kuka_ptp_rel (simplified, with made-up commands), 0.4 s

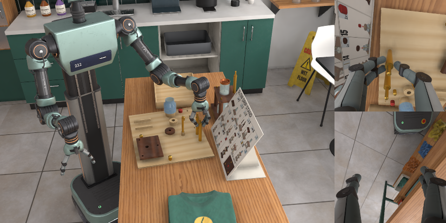R joints 10 8 104 9 -114 -88, 457 -274 116, 0 0 -100, 0 100 0, 126, tips 0 -75 146, 12 74 147, -12 74 147. L joints 27 20 78 18 -105 64, 547 380 123, 0 0 -100, -37 -93 0, 16, tips 0 17 146, 12 -17 147, -12 -16 147. Torso joints 809. Base. Camera 1753 -603 1230, -70 45 -55, 56 82 -4

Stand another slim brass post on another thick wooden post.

L: PTP_REL {A1 -0.15, A2 -0.12, A3 -0.65, A4 -0.14, A5 0.77, A6 -0.18}
L: GRIP(0.0)
L: SET_thumb({thumb_x 0.0, thumb_y -13.0, thumb_z -5.8})
L: SET_index({index_x 0.0, index_y 8.5, index_z -3.4})
L: SET_middle({middle_x 0.0, middle_y 10.4, middle_z -3.9})
